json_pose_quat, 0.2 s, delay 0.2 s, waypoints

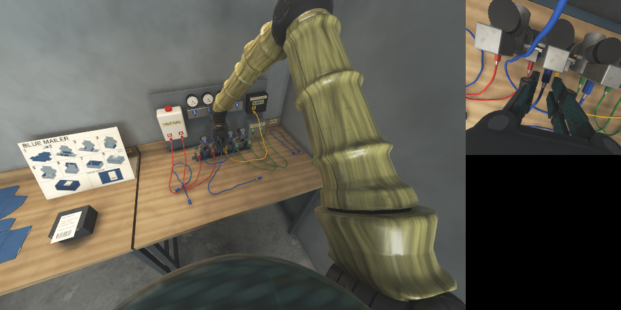R 846 -165 151, 12 0 -99, 4 -100 1, 26. Base. Head -17 44. Camera 129 -24 760, 69 -21 -69, -29 -96 0
{"arm": {"position": [0.846, -0.165, 0.151], "rotation": [0.003, 0.998, 0.018, 0.059], "gripper": 0.026}, "base": [0.000, 0.000, 0.000], "head": [-0.295, 0.767]}

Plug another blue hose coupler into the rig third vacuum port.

{"arm": {"position": [0.837, -0.162, 0.181], "rotation": [0.000, 0.998, 0.015, 0.063], "gripper": 0.052}, "base": [0.000, 0.000, -0.001], "head": [-0.294, 0.767]}
